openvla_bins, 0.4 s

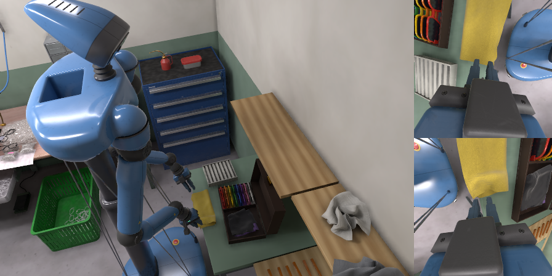R -47 452 1642, 46 51 72, 84 -52 -17, 18. L -92 297 1827, 53 79 30, -85 50 17, 18. Base. Camera 1463, -9 -75 -66

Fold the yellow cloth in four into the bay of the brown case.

134 114 99 125 110 146 48 127 99 118 144 98 145 50 128 128 128
